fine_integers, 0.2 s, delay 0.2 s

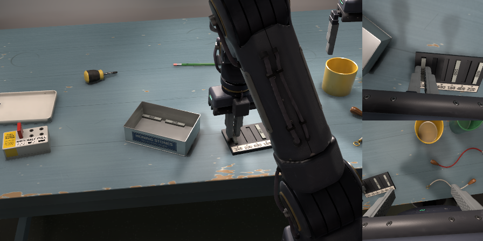R 435 37 1027, 0 0 -100, 0 -100 0, 110. L 376 305 848, 0 0 -100, 22 -98 0, 7. Camera -442 435 1557, 77 -1 -64, -3 -100 -2
43531,3747,102731,31398,1,-32,11000,37608,30527,84848,-31199,-3437,2,680

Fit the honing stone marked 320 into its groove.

43532,3734,102734,31408,-2,-17,11000,37659,30511,84372,-31199,-3435,0,0
